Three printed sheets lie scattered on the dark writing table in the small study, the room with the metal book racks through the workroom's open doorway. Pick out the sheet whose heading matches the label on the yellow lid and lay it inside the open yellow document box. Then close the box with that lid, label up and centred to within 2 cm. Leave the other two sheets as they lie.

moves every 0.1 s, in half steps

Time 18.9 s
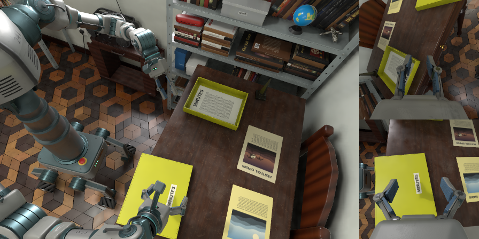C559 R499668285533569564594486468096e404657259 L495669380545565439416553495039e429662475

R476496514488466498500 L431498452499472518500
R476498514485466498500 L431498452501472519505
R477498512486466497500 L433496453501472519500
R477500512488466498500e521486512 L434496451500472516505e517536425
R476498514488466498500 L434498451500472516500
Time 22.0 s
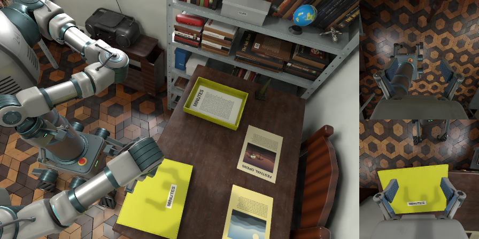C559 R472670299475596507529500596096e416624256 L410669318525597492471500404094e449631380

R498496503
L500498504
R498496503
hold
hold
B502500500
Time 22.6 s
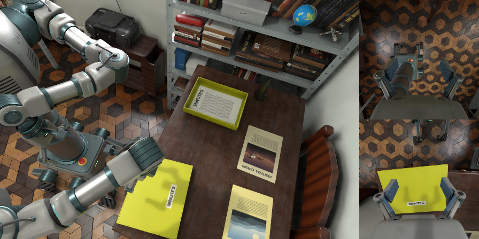C559 R472670300475596508529500596096e416624256 L411670319525597492471500404094e449631380

B511498502
L499498502 B524496504
R504502500 B538495505
B549493507
B557492508
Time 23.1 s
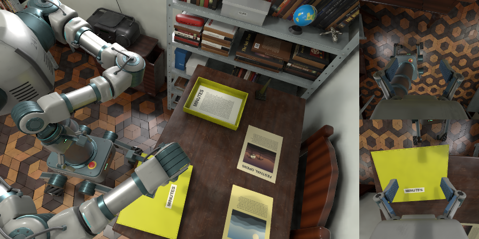C559 R490670295475596507527500596096e432624251 L429670313525597493473500404094e463631376

B560492508
B558493508
B553493508
B545494507
B534496505
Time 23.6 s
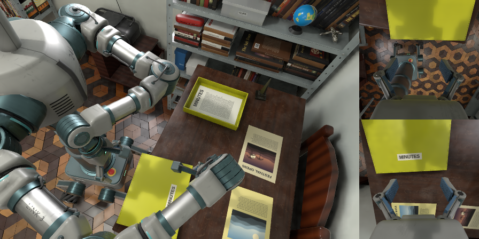C559 R519670289474596506525500597096e463624243 L457670305525597494475500403094e490631369

B519497503
hold
hold
hold
hold
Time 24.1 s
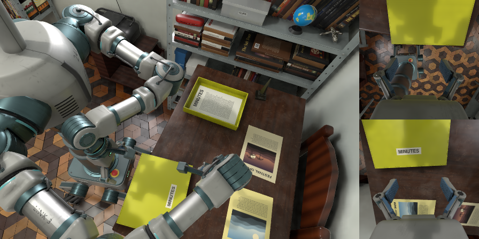C559 R521669289475597506524500597096e468624242 L459670305526596494476500403094e495631368

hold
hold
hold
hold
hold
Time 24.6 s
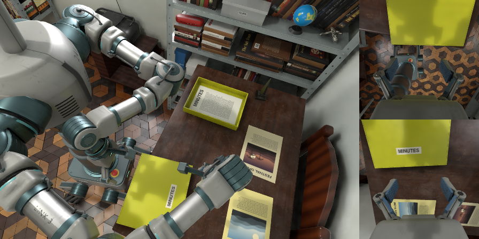C559 R522670289474596506524500597096e468624242 L459670304525597494476500403094e495631368

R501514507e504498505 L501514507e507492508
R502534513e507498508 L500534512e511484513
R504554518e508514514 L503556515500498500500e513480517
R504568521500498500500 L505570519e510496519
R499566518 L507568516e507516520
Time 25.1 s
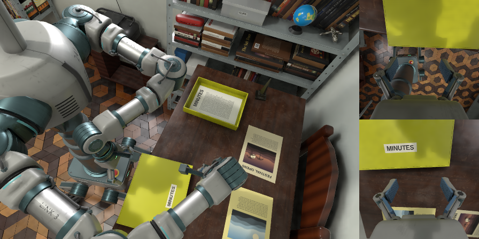C559 R523681292474596506524500597096e469626245 L460681307526596494476500403094e497629371

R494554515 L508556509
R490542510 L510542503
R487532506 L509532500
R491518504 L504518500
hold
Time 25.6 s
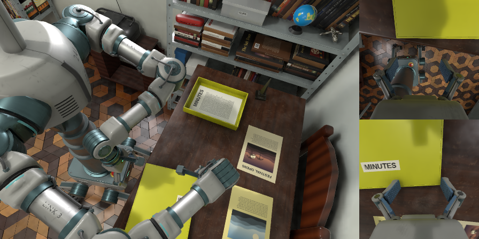C559 R521691293475597505523501597096e469631246 L463693308526596494476500403094e497634373

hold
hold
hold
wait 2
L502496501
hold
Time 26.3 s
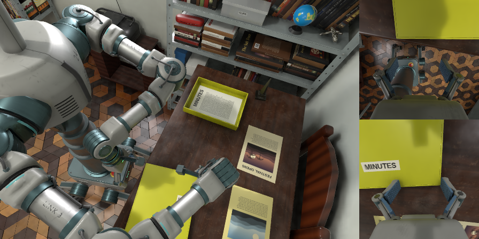C559 R521691293474597504523502597096e469631246 L463693308526597494476500403094e497634373

hold
hold
R499490502 L504498493500498500500
R505472496 L509498484
R516472479507498499500 L512496479498498499500
R524484465507496499500 L512496475498498499500
